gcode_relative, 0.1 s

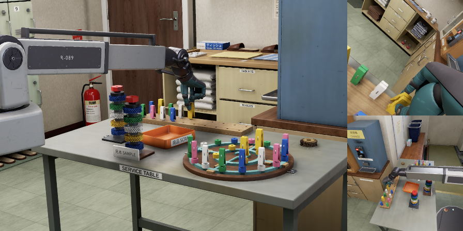R 864 188 70, 1 0 -100, 96 29 1, 0, tips 15 35 122, 17 63 122, 6 35 84, -8 31 76, -18 32 68. Base. Camera -477 -1365 542, 61 75 -24, 77 -63 -3

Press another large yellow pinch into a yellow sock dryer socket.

G91 G1 X0.4 Y0.3 Z1.3
M100 (thumb) -0.9 -1.5 2.2
M100 (index) -0.5 1.7 1.1
M100 (middle) 0.0 -0.8 -2.3
M100 (ring) 0.1 -0.7 -1.9
M100 (little) 0.7 0.1 -1.3
